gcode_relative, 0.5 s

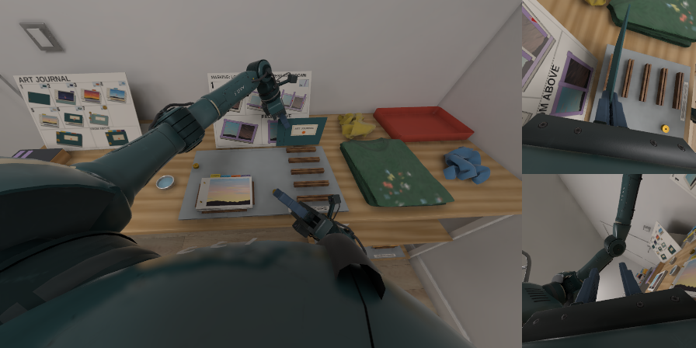R 333 70 179, 3 84 54, 59 42 -69, 36. L 668 154 151, 21 -45 -87, -90 -44 1, 2. Base. Head 22 50. Camera 101 29 537, 60 24 -77, 38 -93 0

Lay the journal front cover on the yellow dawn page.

T2 G91 G1 X-21.1 Y49.6 Z29.6 A-1.8 B3.5 C-0.3 S0.0
